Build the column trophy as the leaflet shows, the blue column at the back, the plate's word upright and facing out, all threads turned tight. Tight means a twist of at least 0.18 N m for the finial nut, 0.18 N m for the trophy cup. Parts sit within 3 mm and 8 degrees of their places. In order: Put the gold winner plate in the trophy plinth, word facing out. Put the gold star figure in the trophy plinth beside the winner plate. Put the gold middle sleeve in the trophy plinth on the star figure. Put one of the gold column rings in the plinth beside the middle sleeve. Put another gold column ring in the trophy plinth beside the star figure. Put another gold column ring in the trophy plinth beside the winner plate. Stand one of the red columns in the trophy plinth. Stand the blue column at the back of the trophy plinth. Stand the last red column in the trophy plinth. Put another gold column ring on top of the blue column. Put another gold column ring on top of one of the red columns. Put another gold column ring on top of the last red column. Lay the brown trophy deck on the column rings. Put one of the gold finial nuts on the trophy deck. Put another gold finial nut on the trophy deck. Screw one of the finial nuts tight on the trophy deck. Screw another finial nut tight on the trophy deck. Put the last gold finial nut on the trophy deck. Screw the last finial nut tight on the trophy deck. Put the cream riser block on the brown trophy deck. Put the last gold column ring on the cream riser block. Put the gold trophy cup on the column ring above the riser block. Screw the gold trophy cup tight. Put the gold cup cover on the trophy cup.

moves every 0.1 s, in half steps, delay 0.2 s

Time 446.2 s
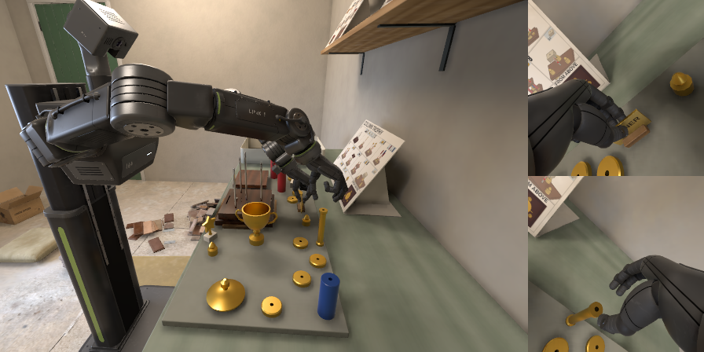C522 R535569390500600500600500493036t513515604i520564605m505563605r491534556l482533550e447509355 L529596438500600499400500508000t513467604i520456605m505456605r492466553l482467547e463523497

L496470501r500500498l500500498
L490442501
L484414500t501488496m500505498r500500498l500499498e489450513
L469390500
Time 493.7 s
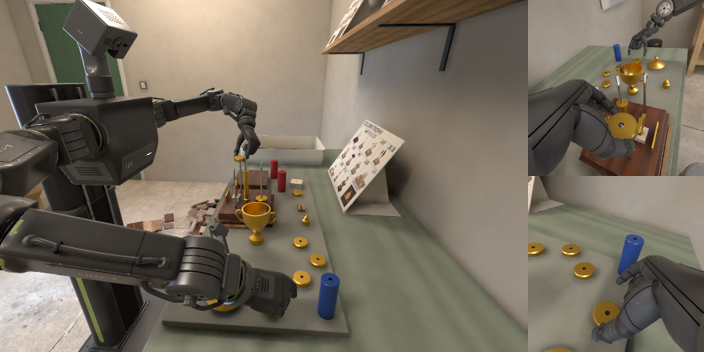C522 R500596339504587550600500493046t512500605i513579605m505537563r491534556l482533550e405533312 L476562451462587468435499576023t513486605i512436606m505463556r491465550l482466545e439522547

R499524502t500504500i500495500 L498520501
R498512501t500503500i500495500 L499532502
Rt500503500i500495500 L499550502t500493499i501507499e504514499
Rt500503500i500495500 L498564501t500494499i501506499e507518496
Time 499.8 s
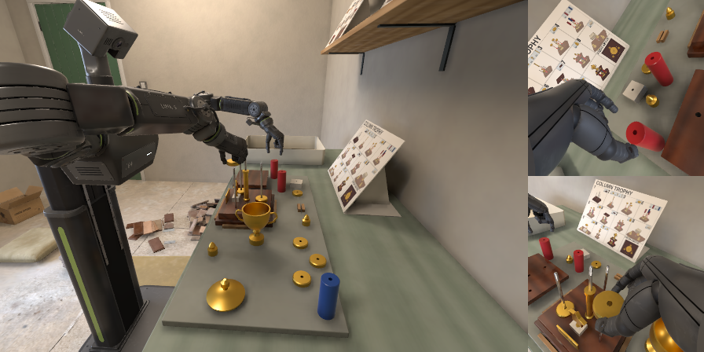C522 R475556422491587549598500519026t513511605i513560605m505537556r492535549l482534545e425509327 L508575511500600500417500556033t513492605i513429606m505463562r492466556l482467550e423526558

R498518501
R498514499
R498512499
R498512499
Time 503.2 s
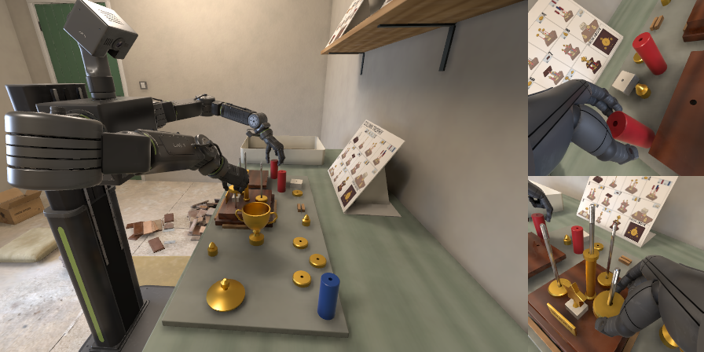C522 R475579422490586549598501519026t513511604i512560605m505538555r492536549l482534544e430521328 L508587511501600500417500556043t512494605i520435606m505441606r492466556l482467550e424530558

R497566497e507548502 Lt500496500i500506500m500506500
R498548499e507536502 Lt500496500i500506500m500506500
R498530499t500506500i501495500e502520501 Lt500495500i500506500
R498514499t500502500i501498500 Lt500499500i500506500m500500499
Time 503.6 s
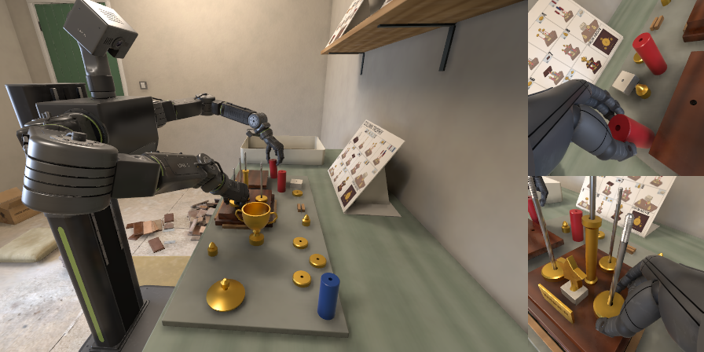C522 R475591422490586549598501519026t513511604i512560605m505538555r492536549l482534544e432529328 L508587511501600500417500556032t513490605i520442606m505447606r492466556l482467550e424529558

Rt500499500i500501500 Li500506500m500500499
Rt500499500 Lt500495499i500502499m500504498
Rt500498500i499502500 Lt501488498i500503498m500506498r500500499l501500499
Rt499497500i499503500 Lt501483497i499505498m500508497r500500497l501500498
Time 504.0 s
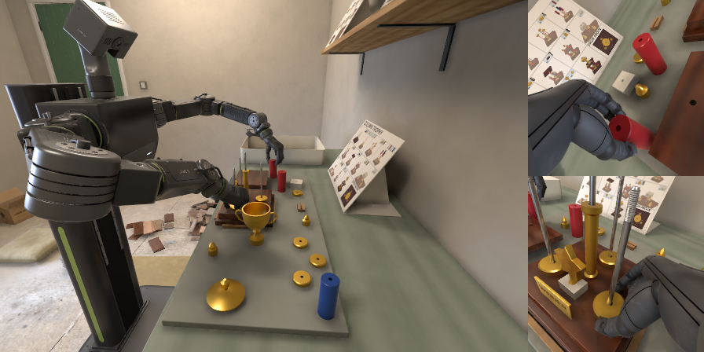C522 R475593422490586550598500519027t513510604i513561605m505538555r492536549l482534544e432531328 L508587511501600500417501556030t512490605i520448606m505448606r492466556l482467550e424529558

Rt499494500i499509500m500500501r500500501l500500501 Lt501481497i499508498m499509497
Rt500492500i500514500m500499504 Lm499510496l501500498
Rt499492500i500516500m500499506r500500502 Lt501483497r500500498l501500498
Ri500514500r500498503l500498503 Lr500500498
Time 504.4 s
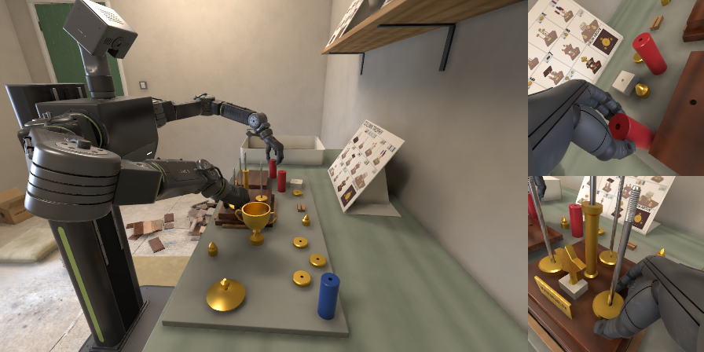C522 R475593422490586550598500519032t513506605i512564605m505538555r492535549l482534545e432532328 L508587511501600500417501556026t513487604i520447606m505449606r492466553l482467549e424529558

Ri500510499m500500503r500498503 Lr500500498l500500498
R498498499t500501500i500501500m500500502r500499504l500500504 L498496499t501481497i498509497r500500498l500500498
R498488499t499507501i500489501m500500501l500501502 L498484499t501480496m500510495r500500498l500500498
R498472499t500514500i501481500m500500498r500501499l500501499 L498466499r500500498l500500498
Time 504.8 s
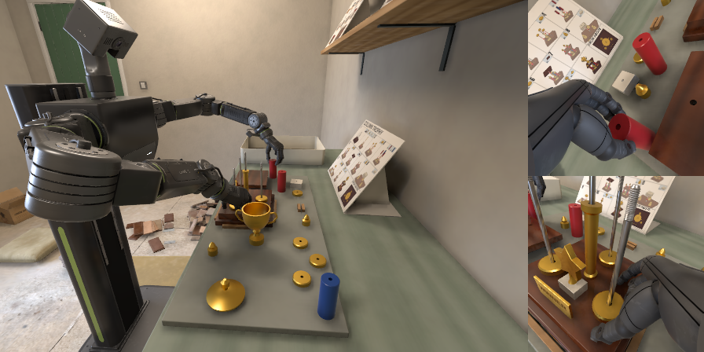C522 R475593422490586549598501519046t513500605i513580605m505537561r492534553l482532548e432532328 L508587511501600500417500556026t513487604i520447606m505449606r492466551l483467546e424529558

R503448495t500519500i501479499r500500497l501500498 L496438495r500499498
R509426489t501513498m500500497l501500498 L493412491
R524420475t500495499i499509500m500500502r500500502l500500501 L490386478500496500500
R538422458496500499500m500500502r500500502e476430490 L484372465500490500500
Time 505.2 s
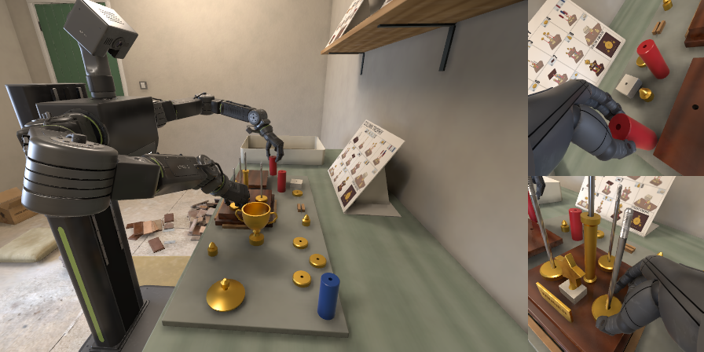C522 R475589422490586549598501519019t513516605i514559605m505537560r492534552l482533547e431529328 L508582511501600500417501556026t513487604i520447606m506449606r492466548l482467544e424528558

R557436434489500497500m500500503e475432492 L474374443500478500500r500499499l500499499
R571448412482500497500i500504500r500500502l500500502e473438493 L465386425500468500500
R579462397480500495500e475452492 L453402407500458500500e517448481
R581472386478500496500 L443416393500454500500
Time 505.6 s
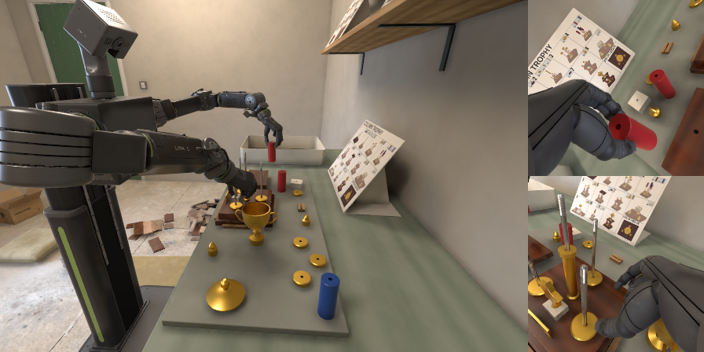C522 R481578415490588547598501519032t513509604i513570605m505536562r492534554l482533549e428520326 L506563505501600500414501550026t513487604i520447606m506449606r492465548l482466543e423523558

R579480381476500494500 L435430385500452500500
R575486375476500494500 L428440381500452500500
R570490373476500494500 L425448378498452501500e546412435
R568492371476500494500 L424452376498452501500e542384414
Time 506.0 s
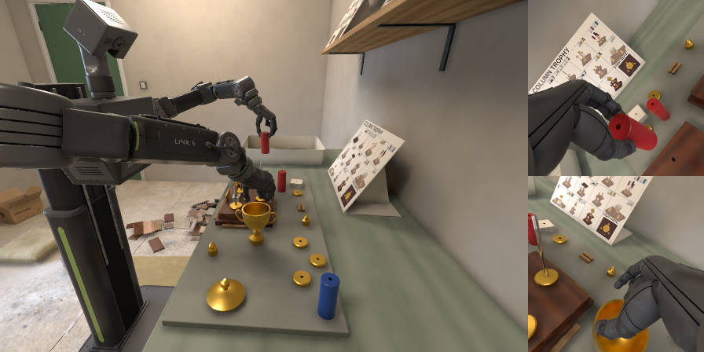C522 R494574398492593536598501519033t513508604i513570605m505536562r492534556l482533550e424514325 L498550489501600500404500529026t513487604i520447606m506449606r492465547l482466543e426516555

R566494372474500495500 L425456373498452501500e532356391
R566496370474500495500 L428460375500452500500e519346368
R564498370474500495500 L434466381500456500500e505352355
R564500370476500494500 L443474393500460500500e491372357
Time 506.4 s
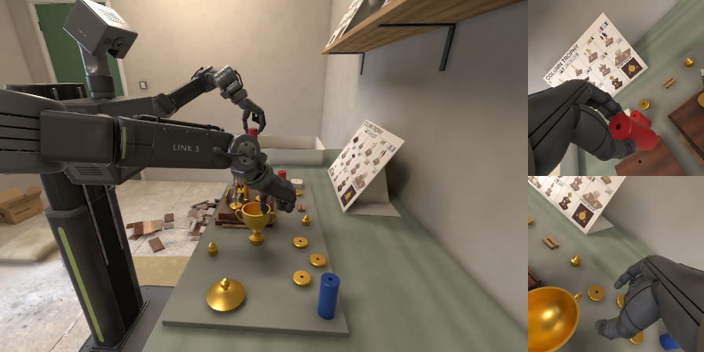C522 R506573378495597524598500519033t513508604i513570605m505536562r492534556l482533550e422515323 L487543469501600500400501504026t513487604i520447606m506449606r492465547l482466543e433500544

R564502370474500495500 L457486419500470500500e486406383
R562504373474500495500 L470494446e487440416
R560504380476500494500 L484500471e493468452
R555506393478500494500
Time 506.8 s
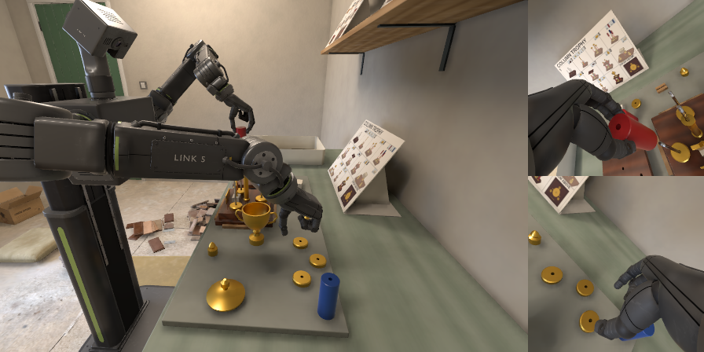C522 R516573357497599512598501519033t513508604i513570605m505536562r492534556l482533550e424517324 L478540453501600501401501484026t513487604i520447606m506449606r492465547l482466543e433479523

R543508415
R531508440489500497500
R518506466
hold
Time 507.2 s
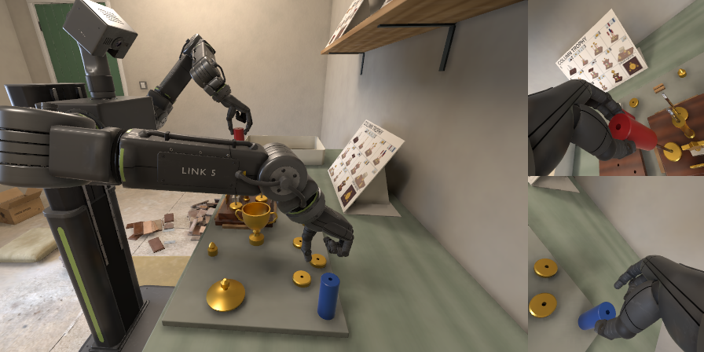C522 R525574341499600502598500519033t513508604i513570605m505536562r492534556l482533550e428520327 L477540451501600500402501481026t513487604i520447606m506449606r492465547l482466543e432475517

hold
R498498501
hold
hold
hold
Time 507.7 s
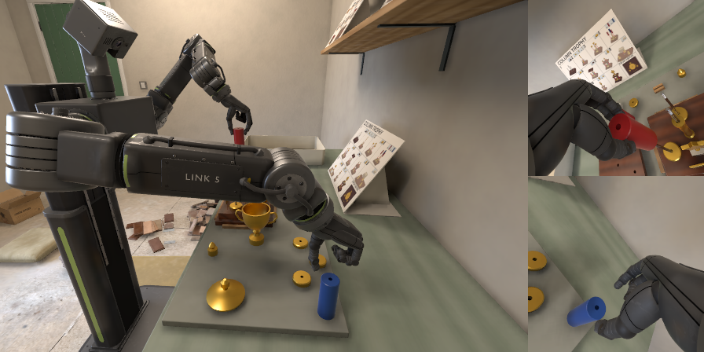C522 R526575337500600500598500519033t513508604i513570605m505536562r492534556l482533550e430521328 L477540451501600500402501482026t513487604i520447606m506449606r492465547l482466543e432475517

hold
R497496505 L497498505
Lm499511495r499499499l500499500
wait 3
L497508505499498502500e501500498
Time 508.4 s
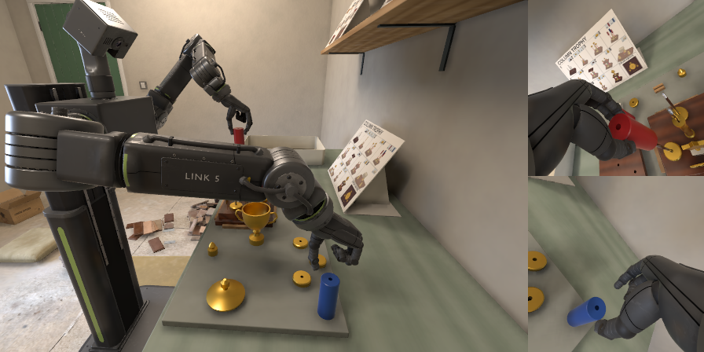C522 R526575337500600500598500519033t513508604i513570605m505536562r492534556l482533550e430521328 L477540451501600500402501482026t513487604i520448606m506449606r491464547l482465543e432475517

L498516507e499498496
L496518507499498502500e496494493
L497516505e493492491
L497514503e497494490
L499512502e500498494
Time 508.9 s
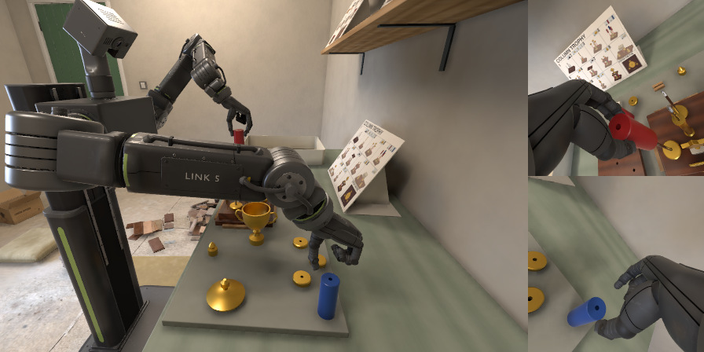C522 R526575338500600500598500519033t513508604i513570605m505536562r492534556l482533550e430521328 L477541451499600500402499481026t513487604i520448606m506449606r491464547l482465543e431475517

R499498502 L499512502e505500495
L499510502
hold
hold
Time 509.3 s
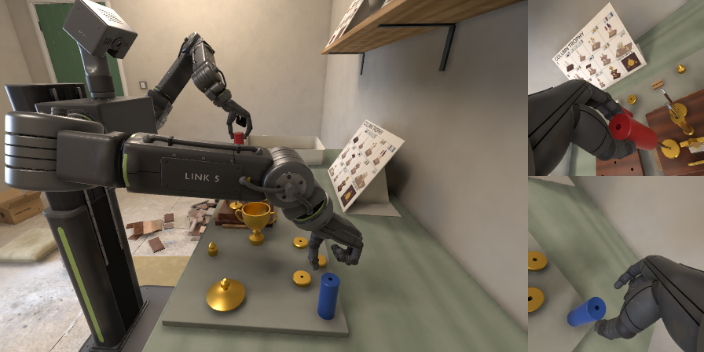C522 R526575337500600500598500519033t513508604i513570605m505536562r492534556l482533550e430521328 L477544452499600500402499481026t513487604i520448606m506449606r491464547l482465543e431474516

hold
hold
Rt500499501i500501501 L497500503
Rt500495501i501506501m500501510
Rt500489500i504512500m499510527
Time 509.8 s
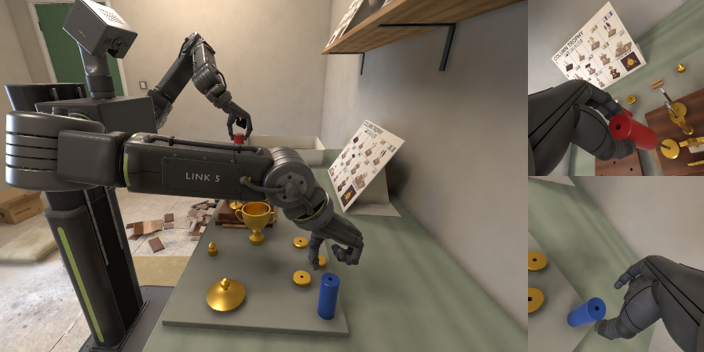C522 R526575338500600500598500519033t513508604i513571605m505536562r492534556l482533550e430521328 L477545452499600500402499481026t513487604i520448606m506449606r491464547l482465543e431474515

Rt500487499i505513499m499535539
Rt500488499i505512498m500546531
Rt500491499i504507499m501537514
Rm501520501
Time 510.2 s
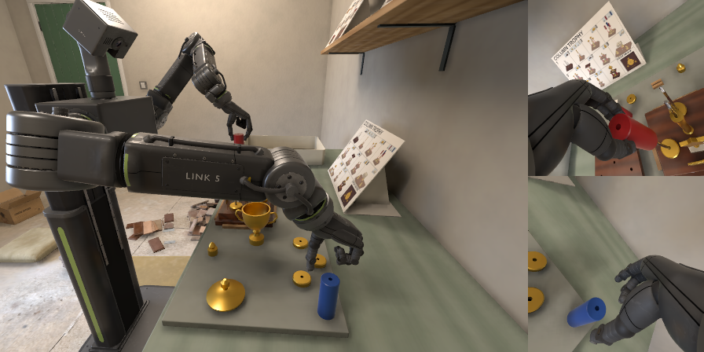C522 R526575338500600500598500519062t513496604i517584605m504557599r492534556l482533550e430521328 L477545452499600500402499481026t513487604i520448606m506449606r491464547l482465543e431474515

Rm501510499
hold
hold
R497508503t500507501i500495501m500496500 L498504501
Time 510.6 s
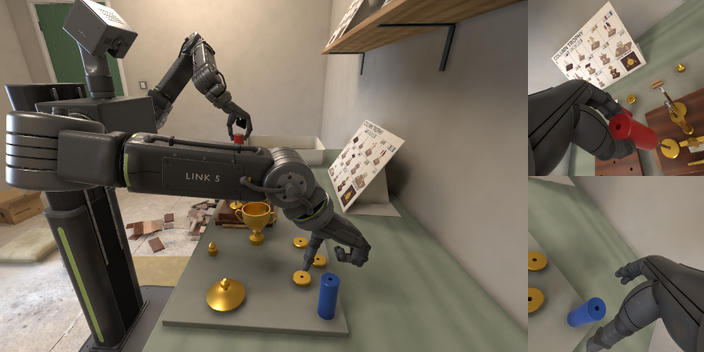C522 R526575338500600500598500519081t513490603i520589604m505589605r492534556l482533550e430521328 L477545452499600500402499481026t513487604i520448606m506449606r491464547l482465543e431474515

R497522503500502500500t500512501i500489501m500490500 L498510501
R497540503t500515501i500487501m500488500 L498514501
R497552503t500512500i500489500m500488500 L499516502
R499550502t500503500i500499500m500498500 L499514502
R497544503t500509500i500496500m500495500r500500498l500500498 L497516503
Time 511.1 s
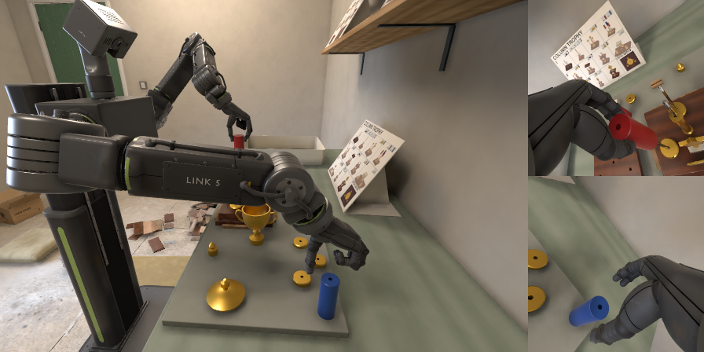C522 R526578338500600500598500519066t513501605i520578606m505580605r492534556l482533550e430522328 L477546451499600500402499481026t513487604i520448606m506449606r491464547l482465543e432474515

R498532501499500498500t500506500m500496500r499500500l501500500 L497524503
R496522501t500505500m500495500e505504505 L497538503
Rt500504500i500496500m500495500r500500501l500500501e507502504 L499562502
R499504502i500496500m500495500 L498584501
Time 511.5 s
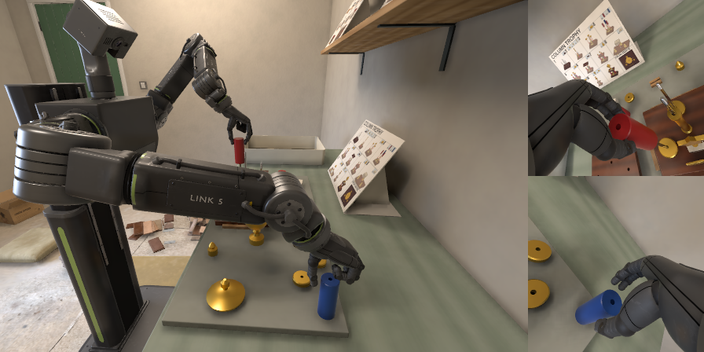C522 R526585338500600500598500519050t513511605i520572606m505572605r492534555l482533549e431526328 L477549452499600500402499481026t513487604i520448606m506449606r491464547l482465543e433475515

Rt500503500i500496500m500495500 L498598501i499509497m498512494e545530469
Rt500503500i500495500m500495500 L496600501e547534468
Rt500504500i500495500m500495500 L496588501e544534471
Rt500504500i500495500m500495500 L496570501e537532477
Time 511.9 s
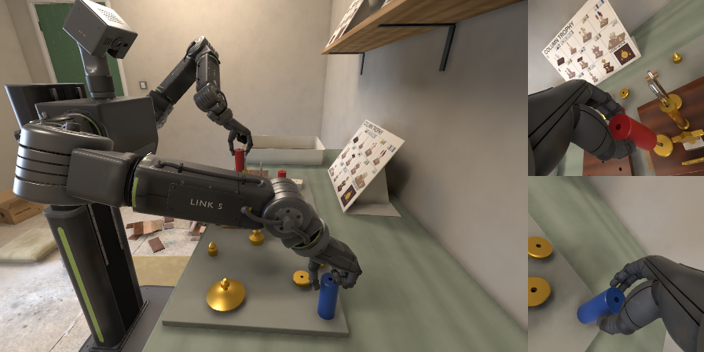C522 R526587338500600500598500519041t513514605i520568606m505566605r492534556l482533550e431526328 L477560452499600500402499480026t513487604i520448606m506449606r491464547l482465543e438478511

Rt500504500i500494500m500495500 L496548501e527524484
Rt500504500i500494500m500495500 L496530501t501485498i499507498m500508497e518516489
Rt499500500i500494500m500500499 Lt500495500i500502500m500503499e509508495
Rt500505499i500497499m500498499 Lt500501500i500499500m500499500
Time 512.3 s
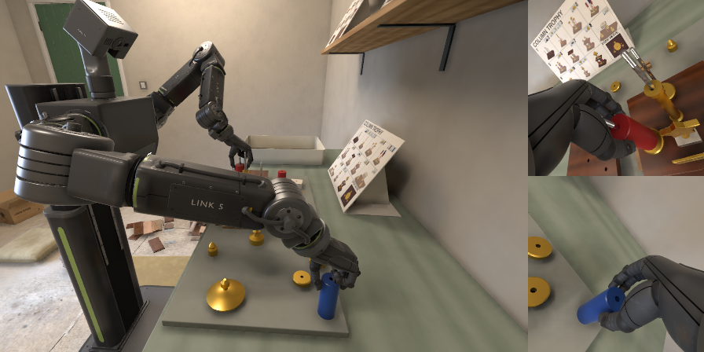C522 R526587338500600500598500519031t513518605i520561606m505561605r492534556l482533550e431526328 L477572452499600500402499481026t513487604i520447606m504450605r491464547l482465543e444483507

Rt501513497i499495499m500495499r500500498l500500498 Lt500501500
Rt502518495i499494498m500493498l501500498 Lt500502499i500499499m500499499
Rt501514496m500494498r500500497l501500498 Lt500502500i500498500m500498500
Rt501514497i499492498m500493498l501500498 Lt500505500i500493500m500493500r500501501l500500501
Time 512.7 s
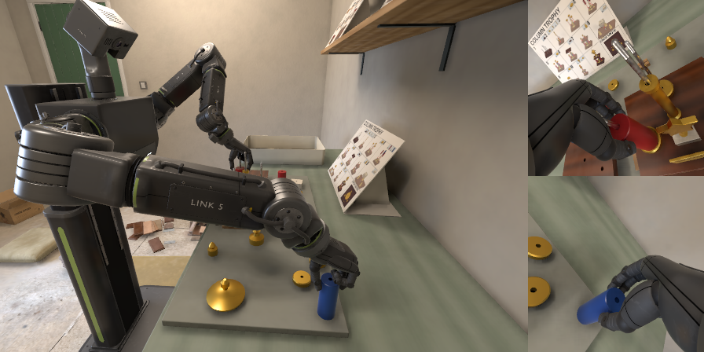C522 R526587338500600500598500519029t513518605i520559606m505559605r492534555l482533550e431526328 L477574451499600500402499481029t513489605i520446606m504447606r491464547l482465543e445484507

Rr500500498 Lt500507500i500486500m500484499l500500502
Rr500500498l500500498 Lt500504500m501486499r500502505l500501502
Rt501515496r500500498l500500498 Lt500499500r500501504l501502505
Rm500492498r500500498 Lt500496500i500498500m501498500l501501503
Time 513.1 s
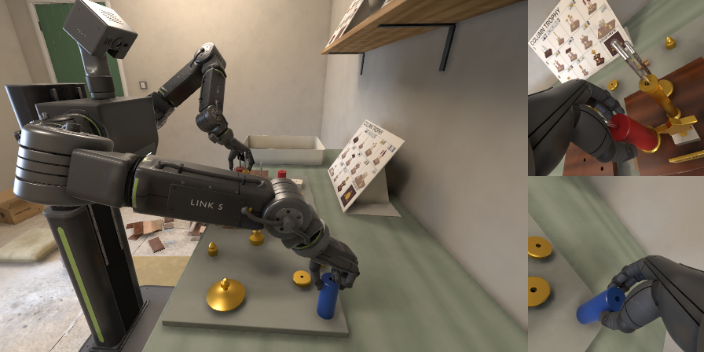C522 R526587338500600500598500518028t513519604i520559605m505559605r492534552l483533547e431526328 L477574451499600500402499481042t513493604i520438606m504439606r491465548l481465544e445484507

Rt502516496i498492498r500500498l500500498 Lt500496500r500500502
Ri498491498r500500498 Lt500497500l500500501
R497496503l500501499 L499498502t500501500i500499500m500498500r500500502
R497486503t501517496m500492497r499501499l500501499 L499488502500502500500t500501500l500500501
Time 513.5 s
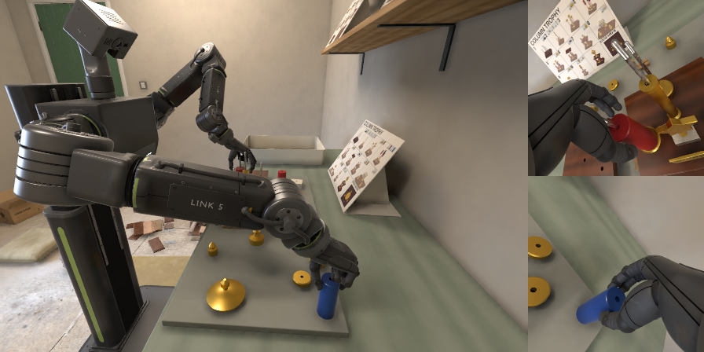C522 R526587338500600500598500519027t513520604i520559605m505559605r492534550l482533545e431526328 L477574451499600500402499481048t513492604i520431606m505431605r491466552l482467547e445484507

R494474508 L499474502500504500500r500500502l500500501
R490454525m499491497r500501499l500501499 L500456506500510500500i500499500e484494538
R482440548t501518495i499490498r500501499 L504446513500516500500e481502557
R475426575500496500500r500501499 L511450524500520500500r500500501l501500501e482510571
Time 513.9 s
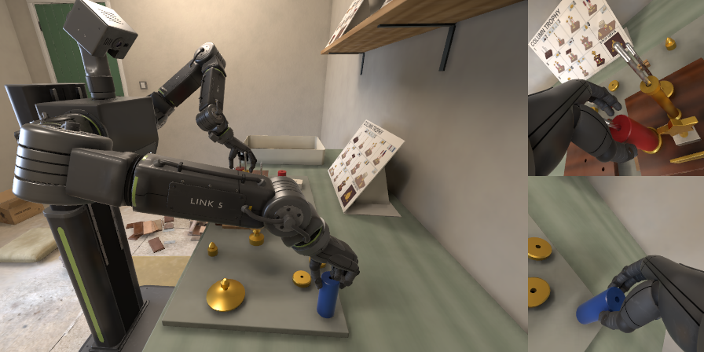C522 R526586338500600500598500519027t513519605i520559605m505559605r491534548l482534543e431525328 L477573451499600500402499481049t513492604i520430606m505430605r491466554l482467549e444483507

R468422600500492500500t501519495r500501499 L520464536500522500500e487526580
R464420616500486500500 L537488550500526500500e497556594
R460424625501482502500 L554510562499530498500e503586607
R459426630501480502500 L579524569499538498500e504606611
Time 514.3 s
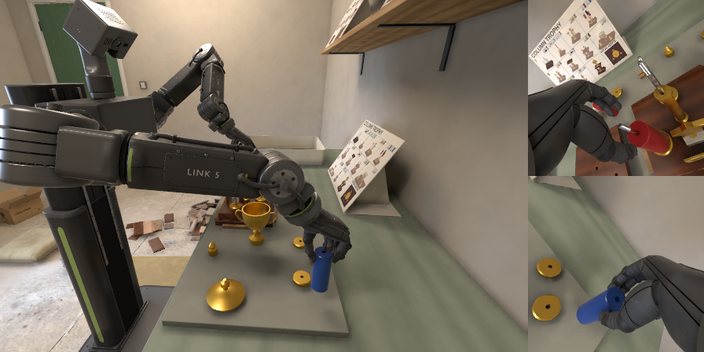C522 R524576347501600500598499520027t513519605i520559606m504558605r492535547l482535543e428518327 L478565454499600500400499491050t513492604i520430606m505429605r491466555l482467550e441484517

R458430632501478502500 L599528574499542498500e500604596
R456432635500476500500 L613528572499544498500e499598577
R456436635500476500500 L621526568499544496500e501578549
R454438635501476502500 L614526560499536496500e507562527
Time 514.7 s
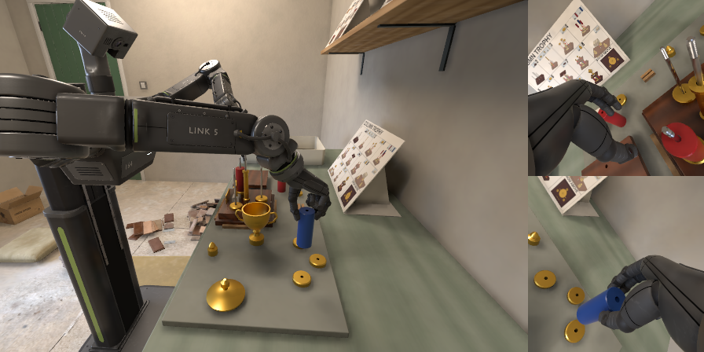C522 R518565366500600500596500529027t513520605i520559606m504558605r492536547l482535543e427511328 L489567463499600500400499509050t513492604i520430606m505429605r491466555l482467550e441497533

R454440635501476502500 L604528552499526496500
R454442635501476502500e523458546 L578528541
R455444637502476499500e525458551 L554524529
R453446638502476499500e526460555 L529514515
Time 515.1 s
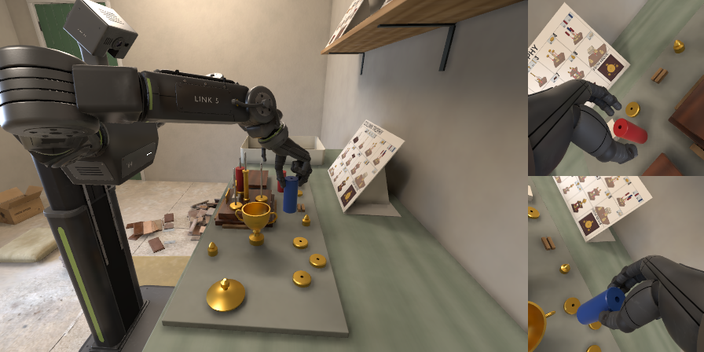C522 R511555386500600499591500541027t513520605i520559606m504558605r492536547l482535543e429504333 L507572473499600500404499529050t513492604i520429606m505429605r491466555l482467550e442508539

R451448636502476499500e527462559 L512506507
R451452636501476502500e528464565
R451454636501476502500e529466569
R453460629500478500500e528470569
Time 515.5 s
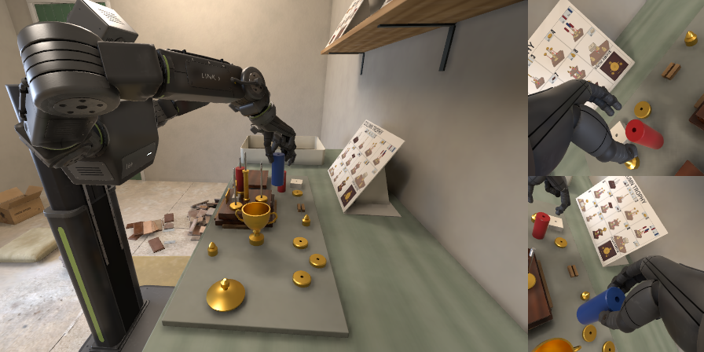C522 R505547407501600500586500552027t513520605i520559606m504558605r492536547l482535543e432498341 L514575476499600500405500532050t513492604i520429606m505429605r491466555l482467550e443511539

R456468618500480500500e524476564
R463480591502484499500e521484552
R472490564
R483496536
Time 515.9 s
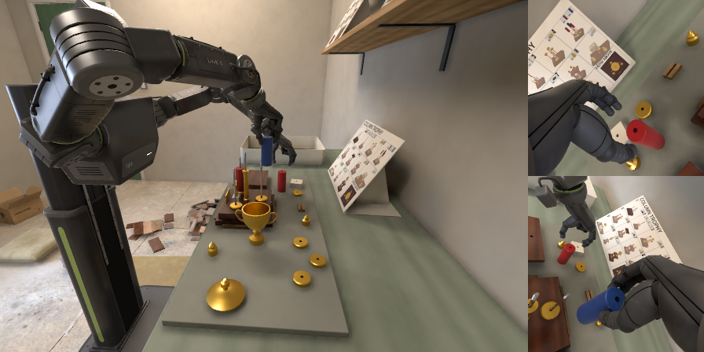C522 R498541428500600499579500562027t513520605i520559606m504558605r492536547l482535543e436492351 L514575477500600500405500532050t513492604i520429606m505429605r491466555l482467550e443511539

hold
Rt500519495m501491497
hold
hold
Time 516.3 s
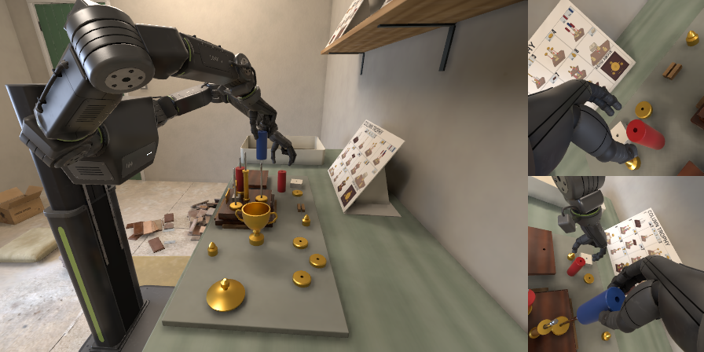C522 R494539436500600500576500565027t513520605i520559606m504558605r492536547l482535543e438490356 L514575477500600500405500532050t513492604i520429606m505429605r491466555l482467550e443511539

hold
hold
R497498497 L497498497
R498500494
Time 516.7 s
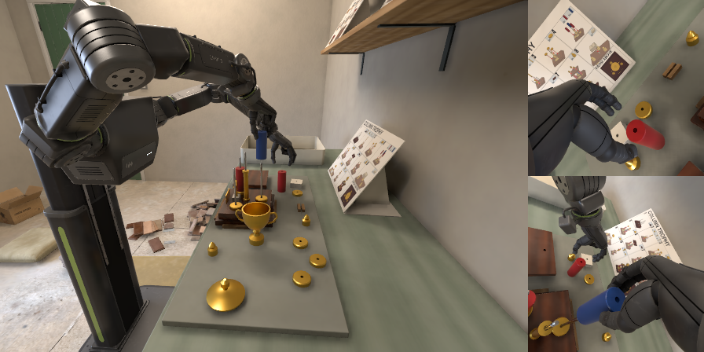C522 R494540436500600500576500565027t512519605i520558606m506559605r492536547l482535543e438490356 L514575477500600499405500532050t513492604i520429606m505429605r491466555l482467550e443511539

hold
L497498497
hold
hold
Rt502519495
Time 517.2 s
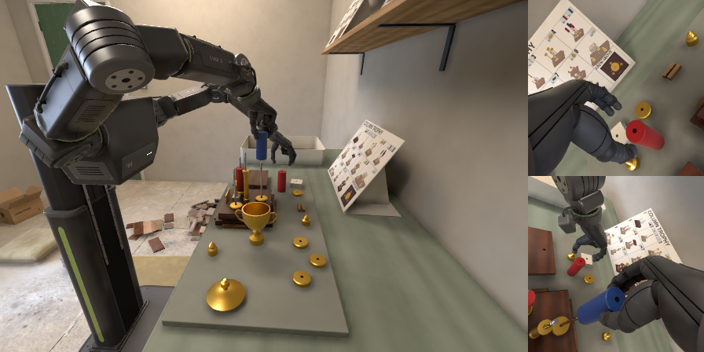C522 R495540436500600500576500565027t512519605i520558606m506559605r492536547l482535543e438491356 L514575476500600500405500532050t513492604i520429606m505429605r491466555l482467550e443511539

hold
R496502499
R491510498499498496500
R491516498501498496500
R491518498
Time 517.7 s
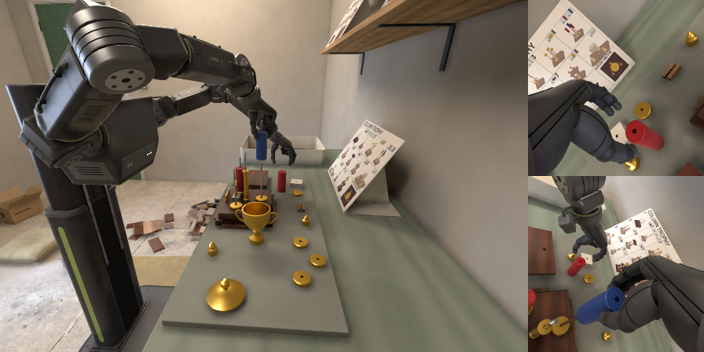C522 R494540436500600500576500565027t512519605i520558606m506559605r492536547l482535543e438491356 L514575476500600499405500532050t513492604i520429606m505429605r491466555l482467550e443511539

R496514499
R496514499
R498512499
R498512499t503519495i498490497m500490496
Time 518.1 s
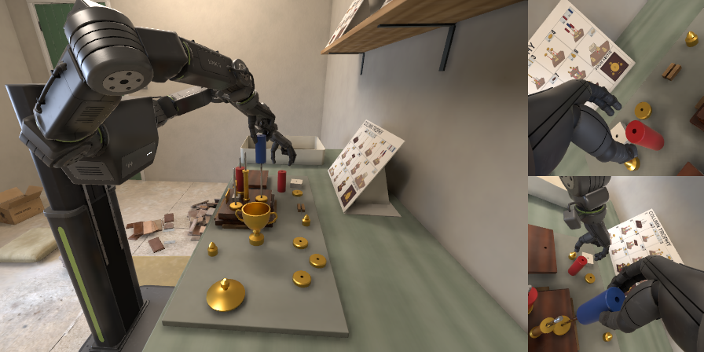C522 R494543436502600501575498566027t512519605i520558606m506559605r492536547l482535543e438491355 L514575476500600500405500532050t513492604i520429606m505429605r491466555l482467550e443511539

R498508499
hold
R498502499
hold
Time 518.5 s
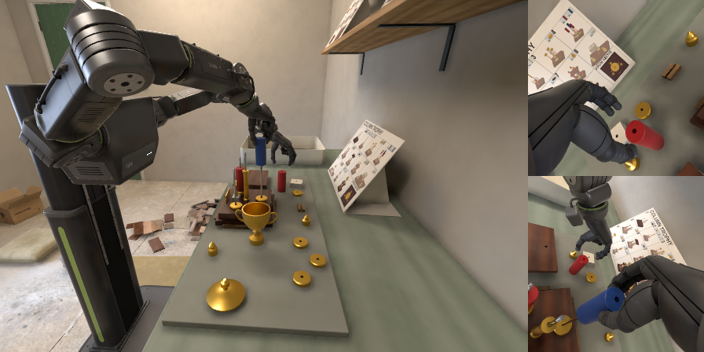C522 R494544436502600501575498566027t514519605i520558605m506558605r492536547l482535543e438492355 L514575476500600499405500532050t513492604i520429606m505429605r491466555l482467550e443511539

hold
hold
R498504499 L499520498502502499500
R498510499 L501542496
R498514499 L501560498
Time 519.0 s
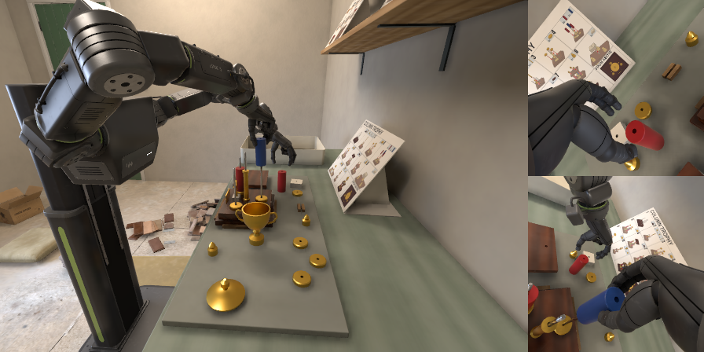C522 R494545436502600501575498566027t514519605i520558605m506558605r492536547l482535543e438492355 L514575476500600500405500532050t513492604i520429606m505429605r491466555l482467550e443511539

R498514499 L499564498t500497500i500502500m500503500
R498514499 L498552499t500494500i500504500m500505500
R498514499 L498534499i500504500m500505500
R498524499 L498516499t500495500i500505500m500505500
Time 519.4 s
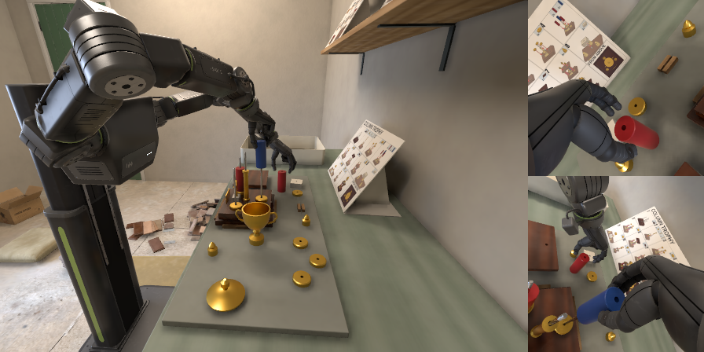C522 R494547435502600501575498566027t514519605i520558605m506558605r492536547l482535543e439493354 L514584476500600500406500533047t513491604i520430606m505431605r491466555l482467550e445514538

R498538499e508508506 Lt500496500i500505500m500505500
R498564499t500519495i499491498m499491497 Lt500496500i500506500m500505500
R498584499 Lt500496500i500506500m500505500
R498598499 Lt500496500i500506500m500505500
